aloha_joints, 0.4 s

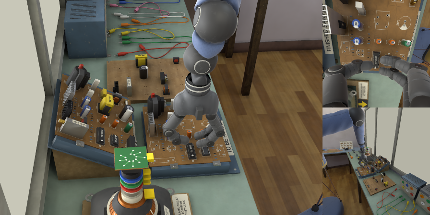R joints 112 1 -120 104 -57 15 -4, 649 158 829, 0 0 -100, -96 -27 0, 15, tips 0 -20 159, 15 18 160, -15 18 160. Torso joints 602. Base. Camera 623 946 1591, 11 -76 -64, -99 -16 3
[1.960, 0.017, -2.091, 1.816, -0.993, 0.258, -0.075, 0.10, 0.000, -0.020, 0.159, 0.015, 0.018, 0.160, -0.015, 0.018, 0.160, 0.602, 0.000, 0.000, 0.000]

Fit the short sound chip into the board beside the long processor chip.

[1.980, 0.090, -2.105, 1.874, -0.992, 0.248, -0.102, 0.11, 0.000, -0.021, 0.159, 0.015, 0.018, 0.160, -0.015, 0.018, 0.160, 0.603, 0.000, 0.000, 0.000]
